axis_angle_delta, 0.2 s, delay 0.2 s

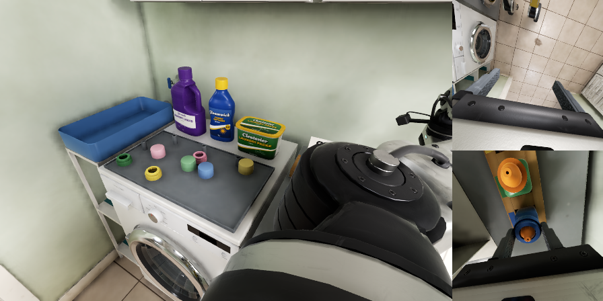R -179 -732 123, 0 0 -100, -8 -100 0, 53. L 379 140 451, 0 0 -100, 0 100 0, 110. Base. Head -63 34. Camera 80 -78 514, 37 -74 -56, -89 -45 0

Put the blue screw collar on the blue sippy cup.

right position: 0.0 -0.1 -0.1; rotation: 0.01 0.00 -1.00 49.0; gripper: 4.0
left position: 0.0 0.0 0.0
base: 0.0 0.0 0.0
